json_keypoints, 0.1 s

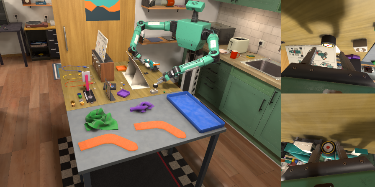R 503 -332 44, -47 46 -75, -38 -88 -29, 45. L 771 129 64, 42 -63 -65, 84 54 2, 71. Base. Camera 2180 1169 954, -64 -57 -51, -69 72 6
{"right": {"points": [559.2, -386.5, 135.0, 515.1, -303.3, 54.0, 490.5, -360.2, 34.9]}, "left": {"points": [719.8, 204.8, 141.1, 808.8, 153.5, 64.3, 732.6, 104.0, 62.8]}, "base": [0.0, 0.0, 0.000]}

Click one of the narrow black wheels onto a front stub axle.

{"right": {"points": [550.2, -383.5, 135.7, 504.0, -304.6, 53.3, 483.2, -352.7, 37.1]}, "left": {"points": [720.1, 204.6, 140.9, 809.1, 153.3, 64.1, 732.9, 103.7, 62.6]}, "base": [0.0, -0.1, 0.000]}
